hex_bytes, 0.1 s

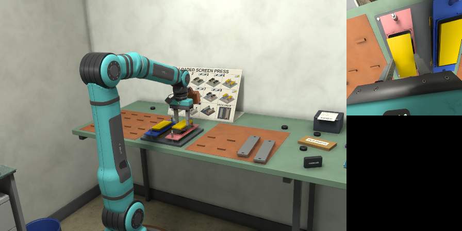R 4 604 1690, 0 100 -1, -85 0 53, 51. Base. Camera 683, -2 32 95, 100 7 0

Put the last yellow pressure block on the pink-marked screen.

800800800800800800924800800800
